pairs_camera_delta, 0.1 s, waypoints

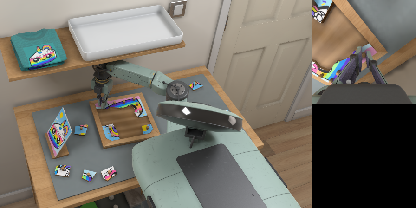R -257 -5 1968, -9 70 71, -91 -34 22, 9. Base. Camera 1463, 9 -70 -71

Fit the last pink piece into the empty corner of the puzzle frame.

position x=+0 y=+0 z=+0 grip=+10 | base forward=+0 left=+0 turn_left=+0.0
